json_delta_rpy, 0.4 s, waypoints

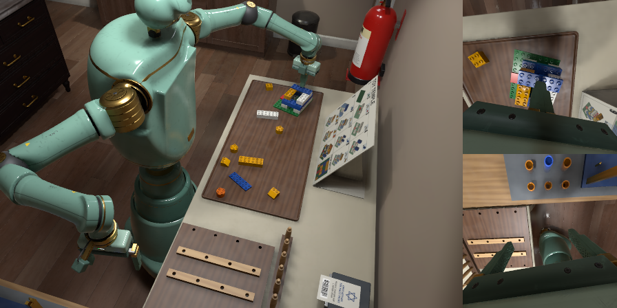R 158 -562 225, 0 0 -100, -99 -17 0, 110. L 492 531 105, 0 1 -100, 95 -32 -1, 0. Base. Camera 546 -927 1091, -18 68 -72, 96 28 2

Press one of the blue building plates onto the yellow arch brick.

{"right": {"position": {"x": 0.0, "y": -0.1, "z": -0.1}}, "left": {"position": {"x": 0.3, "y": 0.1, "z": -5.9}, "rotation": {"roll": 0.0, "pitch": 0.1, "yaw": -0.1}}}
